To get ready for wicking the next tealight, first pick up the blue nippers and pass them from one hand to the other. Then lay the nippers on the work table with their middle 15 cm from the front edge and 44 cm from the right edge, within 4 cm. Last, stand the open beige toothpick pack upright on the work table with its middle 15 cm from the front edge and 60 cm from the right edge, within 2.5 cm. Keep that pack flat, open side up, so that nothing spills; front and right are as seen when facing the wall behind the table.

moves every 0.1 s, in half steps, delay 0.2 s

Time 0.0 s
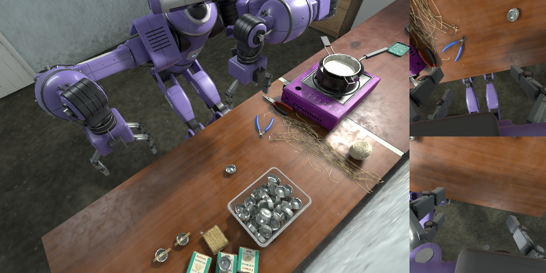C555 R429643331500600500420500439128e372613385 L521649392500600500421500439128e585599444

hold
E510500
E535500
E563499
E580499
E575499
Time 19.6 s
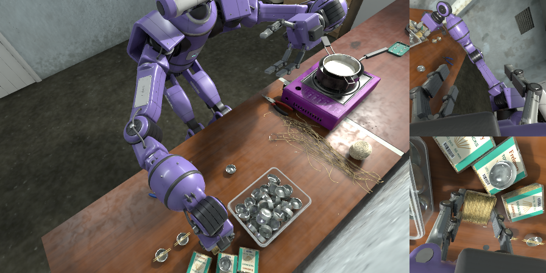C555 R489697287500600500418500443060e437642353 L537610395417514445468408524110e608639502

R460462555
R453480575
R459494587
R471500594e412484526
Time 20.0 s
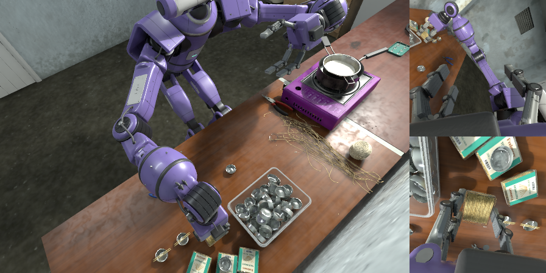C555 R484688293500600499418499443060e426640354 L537610395417514445468408524110e608639502

R482502599
R492500602503500500500
R495502602
R498502602
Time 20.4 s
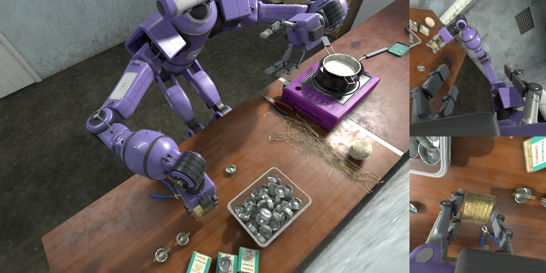C555 R477687314500600499418499443060e406636359 L537610395417514445468408524110e608639502

R498502602
R497504599
R498508592
R499526570
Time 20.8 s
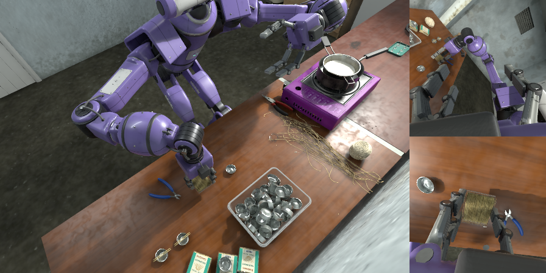C555 R477687336500600499418499443060e396632363 L537610395417514445468408524110e608639502

R500544543
R500544520
R501532506e503508500
R502518501
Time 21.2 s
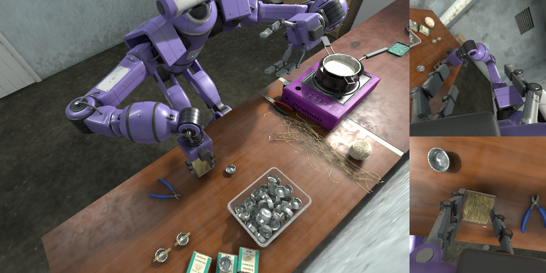C555 R476693352500600500418500443060e393631365 L537610395417514445468408524110e608639502

hold
hold
hold
R498500499500500500517
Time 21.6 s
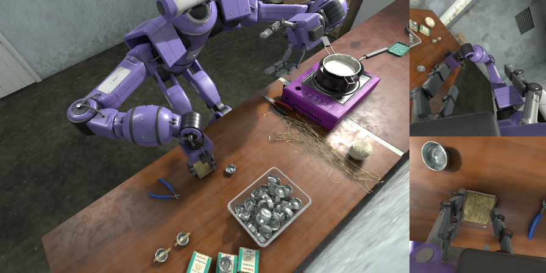C555 R476697353500600500418500443060e393632365 L537610395417514445468408524110e608639502

hold
R500500500
hold
hold
hold
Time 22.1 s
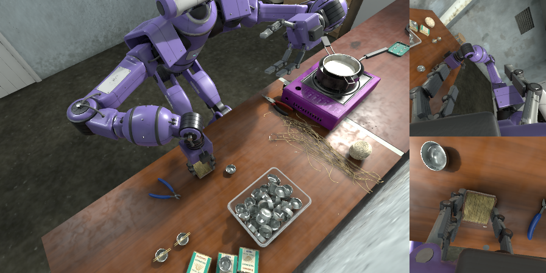C555 R476697353500600500418500443061e393632365 L537610395417514445468408524110e608639502

R499486502
R499464502
R498442503500500500513
R496432509
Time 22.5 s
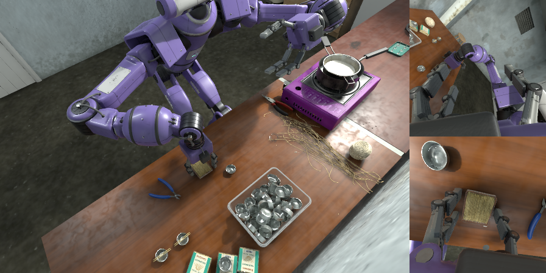C555 R476696353500600500418500443077e393631366 L537610395417514445468408524110e608639502

R491432511500500500530
R490438513
R491448511502500501523
R493458510
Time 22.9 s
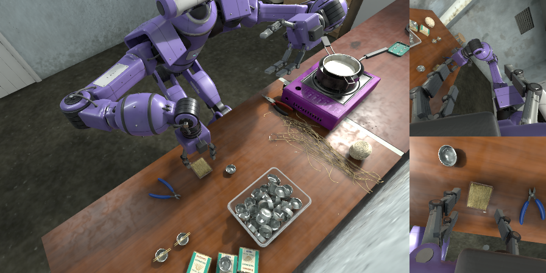C555 R475682354500600500418500443087e391623367 L537610395417514445468408524110e608639502

R494472508
R498488503
R500498500500500500500
hold
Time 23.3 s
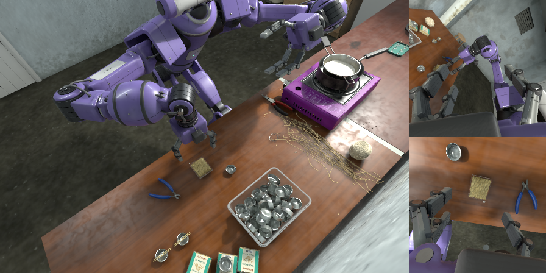C555 R473672357500600500418500443110e390618368 L537610395417514445468408524110e608639502

hold
hold
hold
hold
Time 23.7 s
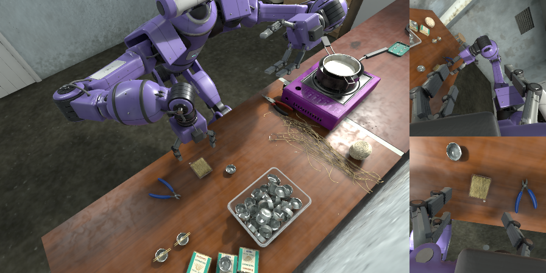C555 R473672357500600500418500443110e390618368 L537610395417514445468408524110e608639502

hold
hold
hold
hold
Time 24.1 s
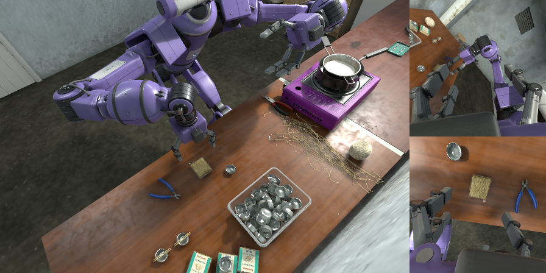C555 R473672357500600500418500443110e390618368 L537610395417514445468408524110e608639502

done
